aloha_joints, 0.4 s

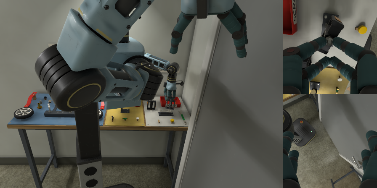R joints 71 145 -19 102 -24 115 -135, 140 -398 658, 43 29 -86, 71 -70 12, 112, tips 19 -66 131, 19 66 131, -19 66 131, -19 -66 131. L joints 54 56 -73 102 -112 81 -52, 449 253 133, 0 0 -100, -13 -99 0, 8, tips 18 12 131, 19 -13 131, -19 -6 128, -19 7 129. Torso joints 845. Base. Camera -113 -715 731, 31 83 -46, 95 -32 6
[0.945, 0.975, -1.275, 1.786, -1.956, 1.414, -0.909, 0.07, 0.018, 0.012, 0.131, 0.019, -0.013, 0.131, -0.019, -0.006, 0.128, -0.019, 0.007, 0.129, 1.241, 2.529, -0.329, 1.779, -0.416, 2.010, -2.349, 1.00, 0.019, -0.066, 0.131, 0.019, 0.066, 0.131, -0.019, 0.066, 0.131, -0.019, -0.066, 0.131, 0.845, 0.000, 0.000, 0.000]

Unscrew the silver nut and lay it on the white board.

[0.882, 0.891, -1.176, 1.747, -2.005, 1.480, 0.235, 0.00, 0.019, 0.004, 0.127, 0.019, 0.000, 0.126, -0.019, -0.001, 0.125, -0.019, 0.001, 0.126, 1.242, 2.529, -0.329, 1.780, -0.416, 2.010, -2.349, 1.00, 0.019, -0.066, 0.131, 0.019, 0.066, 0.131, -0.019, 0.066, 0.131, -0.019, -0.066, 0.131, 0.845, 0.000, 0.000, 0.000]
